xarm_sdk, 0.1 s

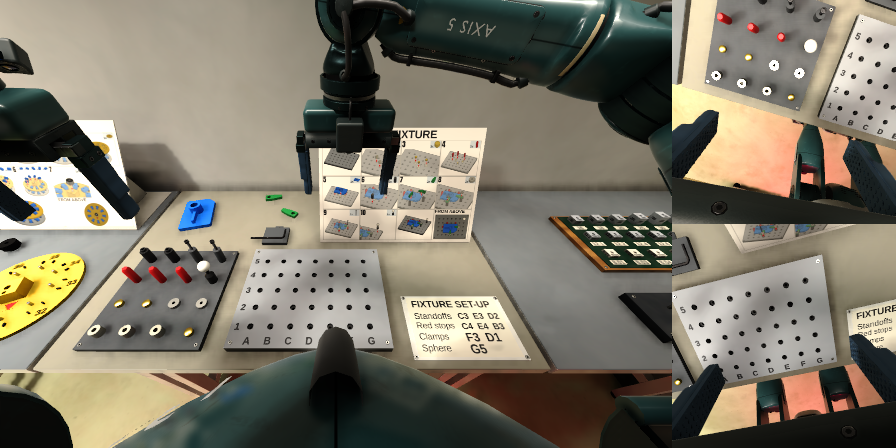R 416 -16 273, 0 0 -100, 0 -100 0, 110. L 315 312 310, 3 4 -100, 7 -100 -4, 110. Base. Head 0 44. Camera 111 0 480, 72 0 -69, 0 -100 0
right.set_servo_cartesian([416.2, -16.1, 273.0, -179.9, 0.0, 0.0])
right.set_gripper_position(850)
left.set_servo_cartesian([315.3, 311.9, 309.7, -177.9, -2.1, 3.7])
left.set_gripper_position(850)
base.move(0.0, 0.0, 0.0)
head.move(0.0, 43.9)

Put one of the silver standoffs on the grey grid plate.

right.set_servo_cartesian([416.3, -16.1, 272.6, -180.0, 0.0, 0.0])
left.set_servo_cartesian([313.2, 336.6, 308.7, -177.0, -3.1, 5.7])
